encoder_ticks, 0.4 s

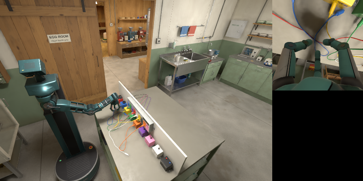R joints -83 53 67 43 -109 112, 80 548 965, 0 0 -100, 98 -20 0, 37, tips 0 -27 152, 23 13 153, -23 13 152. Torso joints 644. Base. Camera 1107 209 1943, -71 42 -56, 49 87 3
1108,2646,2805,2536,803,3327,37,0,-27,152,23,13,153,-23,13,152,644,0,0,2048

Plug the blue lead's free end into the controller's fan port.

1108,2643,2797,2534,812,3317,36,0,-27,152,23,13,153,-24,13,152,644,0,0,2048
